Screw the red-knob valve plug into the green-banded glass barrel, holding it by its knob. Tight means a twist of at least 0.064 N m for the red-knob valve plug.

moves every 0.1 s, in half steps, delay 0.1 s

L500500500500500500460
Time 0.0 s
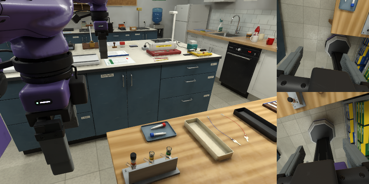C528 R469557300500600500525500403094e459505217 L463548416500600500525500403094e411490350

L512506499500500500460
L532516496500500500460
L560534493501498498484
L586552491501498496500
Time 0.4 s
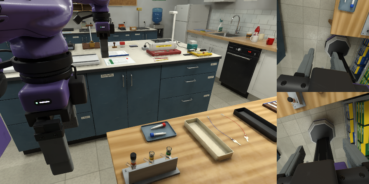C528 R469557300500600500525500403094e459505217 L466549416500600500525500403038e412490351

L606570488502496493500e550526529
L618582487502496493500e554530536
L624590485502496491500e554534544
L624596485502496491500e562544542
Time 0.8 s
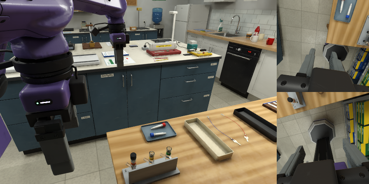C528 R469557300500600500525500403094e459505217 L485561414503600501527501404038e422495356

L622600486501496489500
L618606487504494491500
L614610486504494491500
L610614487504496491500
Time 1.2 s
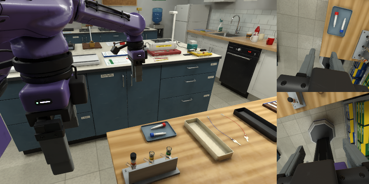C528 R469557300500600500525500403094e459505217 L501575412506600502529500404038e431502361

L606616488501496489500
L602620489501496489500
L597626490503496489500
L589630492504496491500e555616521
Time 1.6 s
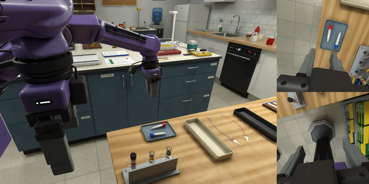C528 R469557300500600500525500403094e459505217 L520596410511599504532500405038e444520367

L577632495504496491500
L565628496502496491500
L547614498502496491500
L531594498
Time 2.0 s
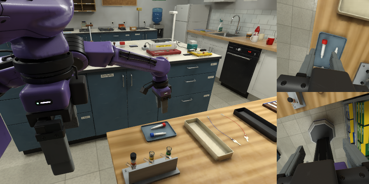C528 R469557300500600500525500403094e459505217 L531617409515599505534500406038e451538371

L516564500
L508536500
hold
hold
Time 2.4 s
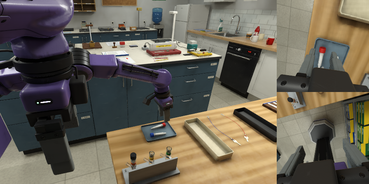C528 R469557300500600500525500403094e459505217 L533625409516599506535500406038e452545373

hold
L500502500500500500489
L502516500
L503532497
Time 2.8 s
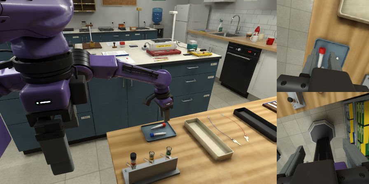C528 R469557300500600500525500403094e459505217 L533625409516598506535500406027e452545373

L504548499
L504552499
L504548501
L502538501
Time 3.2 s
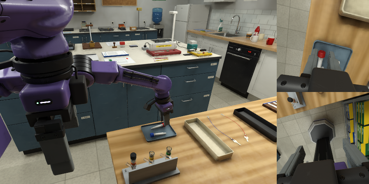C528 R469557300500600500525500403094e459505217 L534632409516599506535500406027e452550374

L502524501
hold
hold
hold
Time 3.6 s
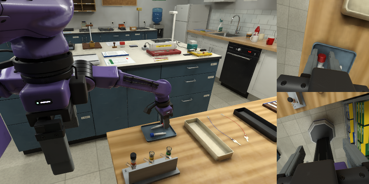C528 R469557300500600500525500403094e459505217 L534636409516599506535500406027e452555375

hold
L500500500500500500494
hold
L500500500500500500494
hold
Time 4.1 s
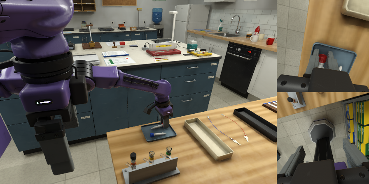C528 R469557300500600500525500403094e459505217 L534636409516598506535500406019e452555376

hold
hold
L500488498500500500494
L497470497
L496444493499504496500
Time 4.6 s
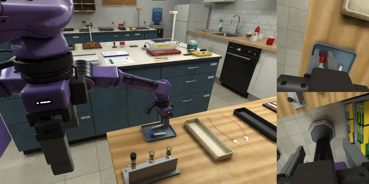C528 R469557300500600500525500403094e459505217 L534635409516598506535500406019e452554375

L494422485496508491500
L492410477489520480500e487384474
L492408469480532468500
L493414463475542459500
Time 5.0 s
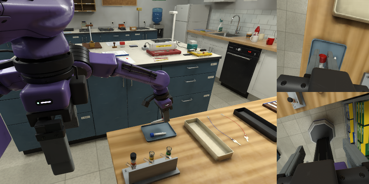C528 R469557300500600500525500403094e459505217 L534624407523597501529495404019e451542372

L494420458471546452500
L494426450471548450500
L495428446468550448500
L497432439468550448500
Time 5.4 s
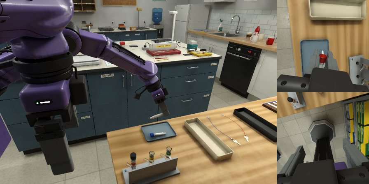C528 R469557300500600500525500403094e459505217 L533612400544587479501476403019e444524377

L496434435468552448500e447480592
L497440431470552448500
L496444429470550446500
L496450427468550446500
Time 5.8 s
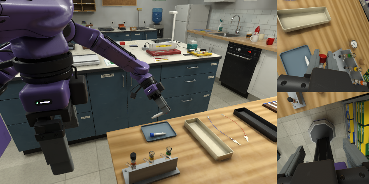C528 R469557300500600500525500403094e459505217 L532601388557564449462465414019e434519394

L494454427468550446500
L494460425468550446500
L493466423468550446500
L493472421468550448500
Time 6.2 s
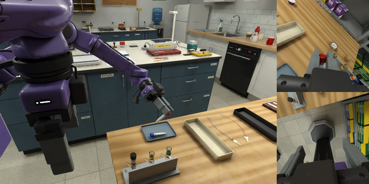C528 R469557300500600500525500403094e459505217 L531594377555541427435467432019e432525402

L491478422468550448500
L491482422470550448500
L491488424471548450500
L490496426472544453500
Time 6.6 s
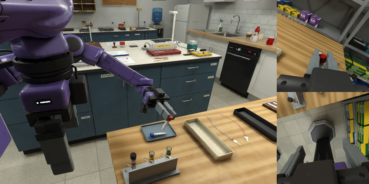C528 R469557300500600500525500403094e459505217 L530590364540513409411480458019e435539405

L491502430473540459500
L490506436479530466500
L492508444486520477500
L494506458492512485500
